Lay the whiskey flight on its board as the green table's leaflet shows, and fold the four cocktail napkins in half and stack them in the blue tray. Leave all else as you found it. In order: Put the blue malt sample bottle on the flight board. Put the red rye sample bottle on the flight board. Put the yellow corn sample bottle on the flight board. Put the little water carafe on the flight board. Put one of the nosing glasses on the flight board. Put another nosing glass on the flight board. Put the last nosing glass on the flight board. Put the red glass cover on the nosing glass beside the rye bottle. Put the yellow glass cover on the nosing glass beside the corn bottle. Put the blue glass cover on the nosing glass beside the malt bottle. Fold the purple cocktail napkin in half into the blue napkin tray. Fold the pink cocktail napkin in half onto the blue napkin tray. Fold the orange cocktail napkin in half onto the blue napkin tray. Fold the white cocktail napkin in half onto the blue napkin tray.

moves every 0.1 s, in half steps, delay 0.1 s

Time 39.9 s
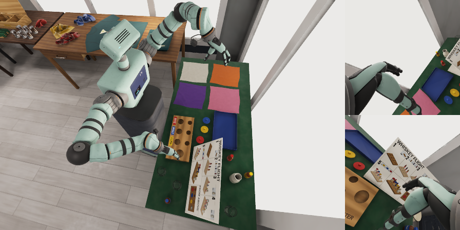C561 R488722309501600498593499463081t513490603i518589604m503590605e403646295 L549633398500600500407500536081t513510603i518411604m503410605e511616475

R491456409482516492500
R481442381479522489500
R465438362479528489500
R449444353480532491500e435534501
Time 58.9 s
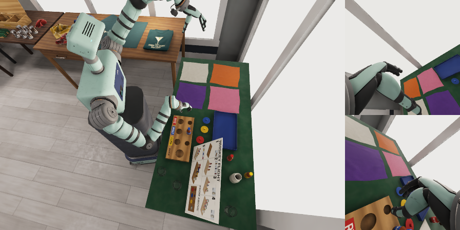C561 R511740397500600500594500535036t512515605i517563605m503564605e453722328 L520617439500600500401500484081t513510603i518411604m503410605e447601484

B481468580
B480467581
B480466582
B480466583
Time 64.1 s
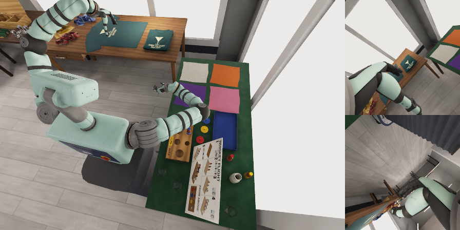C561 R469726440464532588423543453036t512515605i517564605m503564605e531676353 L418617450500600500475500403081t513510603i518411604m503410605e347601401

R660538403469446428500e524432480
R673518399460458435500e519438475
R673498393455468442500e515440474
R666480390452478449500e512444471
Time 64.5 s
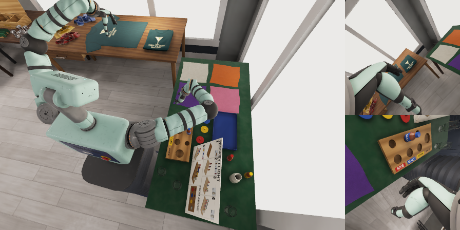C561 R506735417462570560474554420036t512515605i517564605m503564605e538660346 L418617450500600500475500403081t513510603i518411604m503410605e347601401

R653464389451486456500e510452472
R635454392453496463500e508460471
R612446400456504471500e505466472
R591444408460508477500e503470477
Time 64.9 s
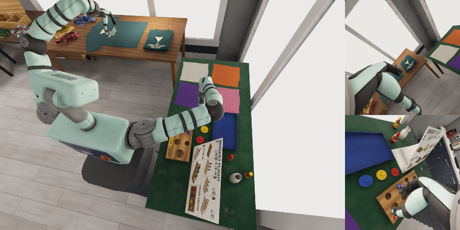C561 R540728392483594529494529404036t512515605i517564605m503564605e541649338 L418617450500600500475500403081t513510603i518411604m503410605e347601401

R572448417467510482500e502474479
R554454429471512486500e501482481
R539462443476510490500e501490487
R527470457483508493500
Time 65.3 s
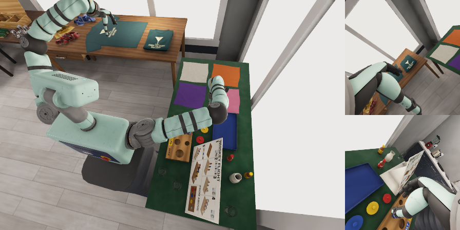C561 R557717373497600505487505401036t512515605i517564605m503564605e542642331 L418617450500600500475500403081t513510603i518411604m503410605e347601401

R517478470490508493500
R507486483
R499492493496502498500
R496496498498500499500
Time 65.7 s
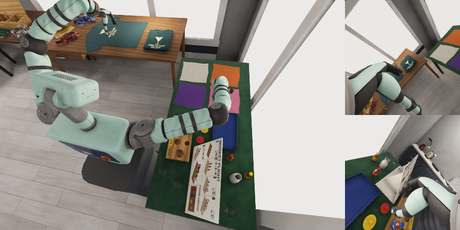C561 R559714369500600500483500401036t512515605i517564605m503564605e542641329 L418617450500600500475500403081t513510603i518411604m503410605e347601401

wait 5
R496496498
hold
R496496498
hold
hold
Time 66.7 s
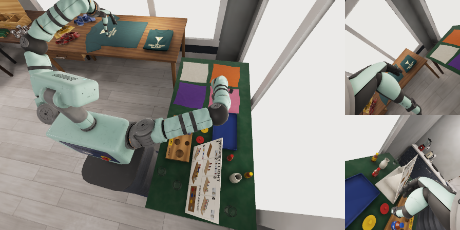C561 R559714369500600500484500401036t512515605i517564605m503564605e542641329 L418617450500600500475500403081t513510603i518411604m503410605e347601401

R502498496
R508502492
R518508484
R532514476
R542520472
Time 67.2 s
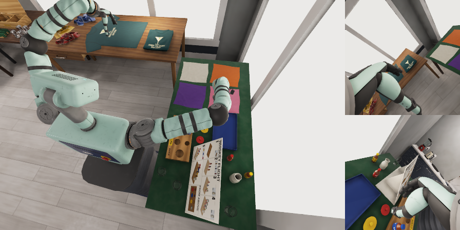C561 R563716367500600500484500401036t512515605i517564605m503564605e542642329 L418617450500600500475500403081t513510603i518411604m503410605e347601401

R551524467
R554524464500500500500
R553524466
R553526466
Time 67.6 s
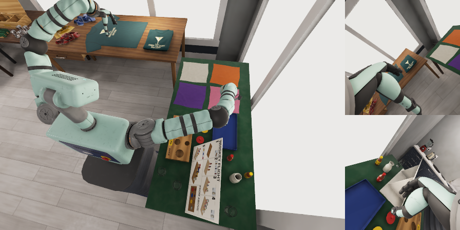C561 R575722360499600500483500401036t512515605i517564605m503564605e543646329 L418617450500600500475500403081t513510603i518411604m503410605e347601401

R554526464
R552526463
R550524463
R539524458
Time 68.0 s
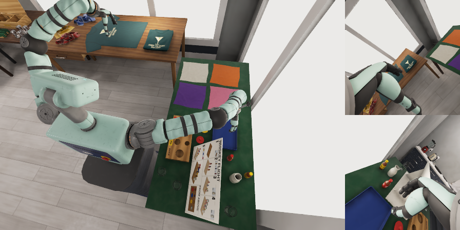C561 R587729353499600500483500401036t512515605i517564605m503564605e543653331 L418617450500600500475500403081t513510603i518411604m503410605e347601401

R524524449
R505522441
R492520436
R485520433
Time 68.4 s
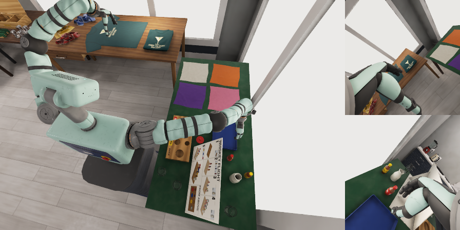C561 R592735341500600500484500401036t512515605i517564605m503564605e544654324 L418617450500600500475500403081t513510603i518411604m503410605e347601401

R484522430
R483522432
R485522433
R486522440
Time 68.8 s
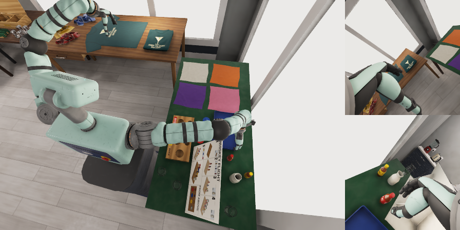C561 R589741326500600500484500401036t512515605i517564605m503564605e544652315 L418617450500600500475500403081t513510603i518411604m503410605e347601401

R488522451
R492524468
R494526482
R496526494
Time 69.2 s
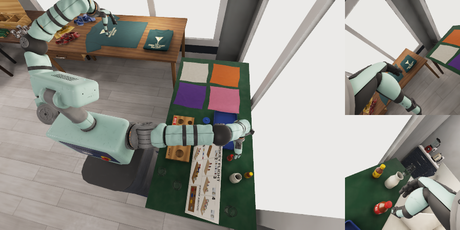C561 R588746317500600500483500401036t512515605i517564605m503564605e544652312 L418617450500600500475500403081t513510603i518411604m503410605e347601401

R496526498
R498526499
R496528498
R498526499
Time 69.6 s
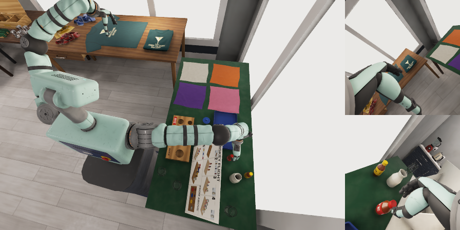C561 R587754317500600500483500401036t512515605i517564605m503564605e544659315 L418617450500600500475500403081t513510603i518411604m503410605e347601401

R498522499
R496516498
R496508498
R498502499
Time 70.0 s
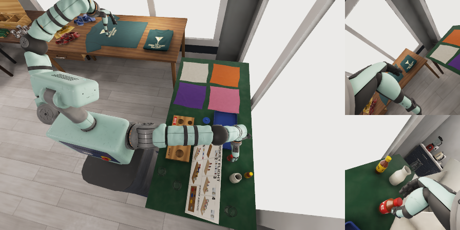C561 R587759317500600500483500401036t512515605i517564605m503564605e544663316 L418617450500600500475500403081t513510603i518411604m503410605e347601401

hold
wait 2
R498496499
R499496502t500504500i500497500m501497500
Rt500506500i500495500m501495500
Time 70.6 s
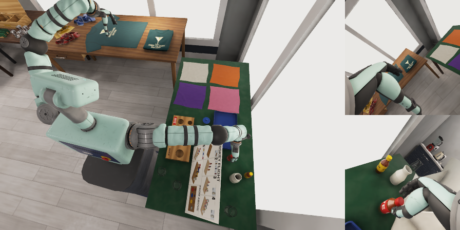C561 R588759317500600500483500401036t512515605i517563605m503564605e544664316 L418617450500600500475500403081t513510603i518411604m503410605e347601401

Ri500495500m500495500
Rt500505500i500495500m500495500
Rt500505500i500495500m500495500
Ri500495500m500495500
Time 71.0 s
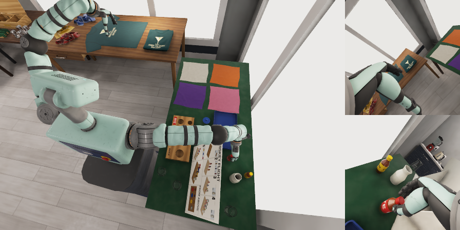C561 R588759317500600500484500401023t512522605i517557605m503558605e544664316 L418617450500600500475500403081t513510603i518411604m503410605e347601401

Rt500504500i500495500m500495500
Rt500505500i500495500m500495500
Ri500495500m500495500
Rt500500499i500494500m500500499
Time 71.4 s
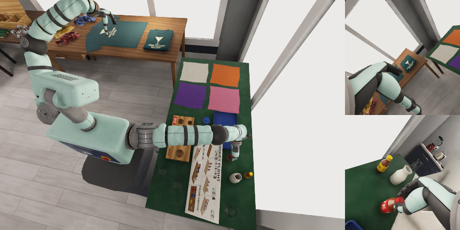C561 R588759317500600500484500401015t513526605i517552606m504553606e544664316 L418617450500600500475500403081t513510603i518411604m503410605e347601401

Rt501508497i500496498m500498498
Rt502516495i500492497m500495498
hold
Ri499492497
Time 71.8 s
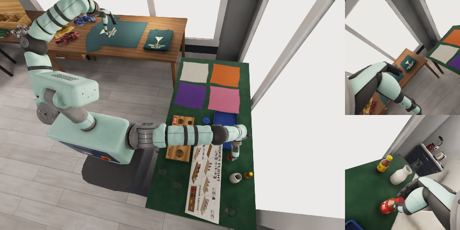C561 R588759317500600500484500401011t513527604i518550605m503552605e544664316 L418617450500600500475500403081t513510603i518411604m503410605e347601401

Rt501513496
Rm501494498
hold
hold
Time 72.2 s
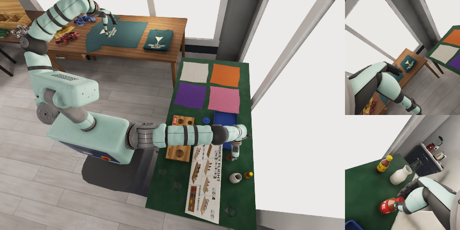C561 R588759317500600500484500401011t513528604i517550605m504552605e544664316 L418617450500600500475500403081t513510603i518411604m503410605e347601401

R496492498
R496484498
R498472499
R499458502
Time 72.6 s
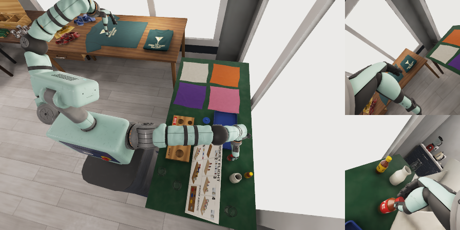C561 R588757317500600500484500401011t513528604i517550605m504553606e544661315 L418617450500600500475500403081t513510603i518411604m503410605e347601401

R501442509
R502432520t501515494i500491496m500494497
R504446541t501517494i500490496m500493497
R506466563500502500500t501519493i499489496m500492497
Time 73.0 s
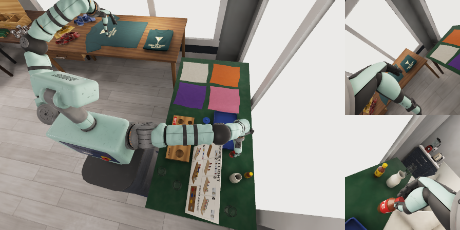C561 R589745321500600500484500401011t513528604i518550605m504552605e544654314 L418617450500600500475500403081t513510603i518411604m503410605e347601401

R506478578500504500500i499489496
R505484587
R507486587500502500500
R501488585
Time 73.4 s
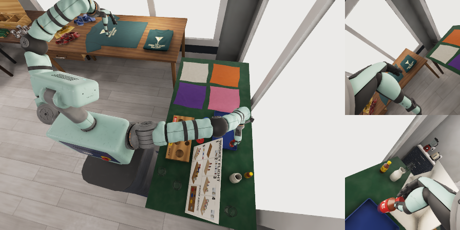C561 R591741341499600500481500402010t513528604i518550605m503552606e543659327 L418617450500600500475500403081t513510603i518411604m503410605e347601401

R484490574501502498500
R465490563
R443492552
R426496542
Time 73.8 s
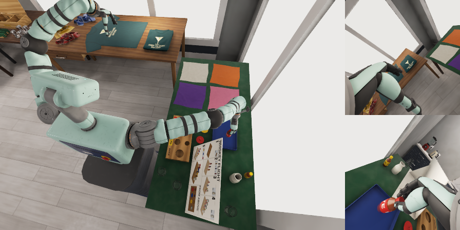C561 R584740356500600500480500402010t513528604i518550605m503553606e542660335 L418617450500600500475500403081t513510603i518411604m503410605e347601401

R419498537
R419498537
R416498539
R416498539
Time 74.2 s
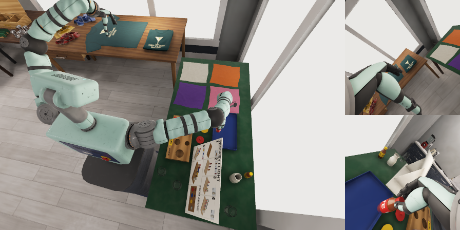C561 R566741365501600500481500402010t513528604i518550605m503553606e542656335 L418617450500600500475500403081t513510603i518411604m503410605e347601401

R416498539
R418498539
R419496537
R419496537
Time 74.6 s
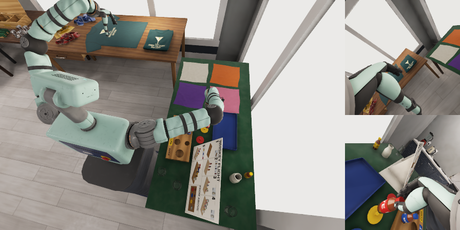C561 R548741374501600500481500402010t513528604i518550605m503553606e541656339 L418617450500600500475500403081t513510603i518411604m503410605e347601401

R418498539
R418498539
R422498536
R428502532
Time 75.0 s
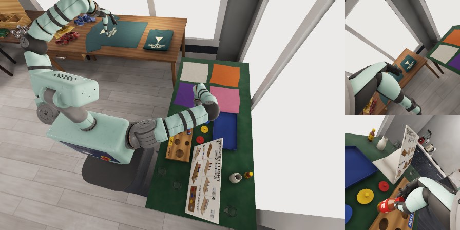C561 R531741383501600500481500402010t513528604i518550605m503553606e538659346 L418617450500600500475500403081t513510603i518411604m503410605e347601401

R449514522t500518493m501491495
R471526512
R487530505
R496528500
